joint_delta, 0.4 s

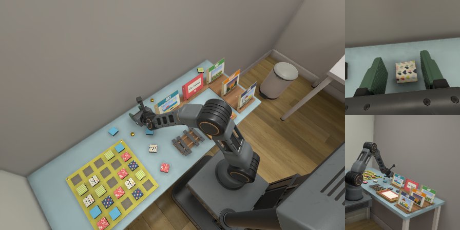R joints -20 33 110 -141 23 -28, 623 151 51, 83 4 -55, 5 -100 1, 56. Torso joints 392. Base. Camera 143 387 920, 34 -37 -86, -68 -73 5

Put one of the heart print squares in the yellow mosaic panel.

R501514500479511523500 B500500500
